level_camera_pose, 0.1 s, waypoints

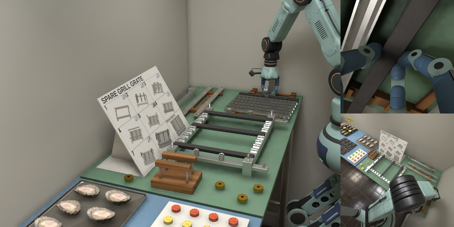R 458 634 1750, -1 100 -3, 47 4 88, 11, tips 0 -28 146, 5 4 145, -5 4 145. Base. Camera 664, -2 38 93, 100 4 0
R615659687499600497547504588011t500500500i500500500m500500500 B500500500

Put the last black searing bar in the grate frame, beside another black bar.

R614646686499600497546504589018t500523489i476485479m526484477
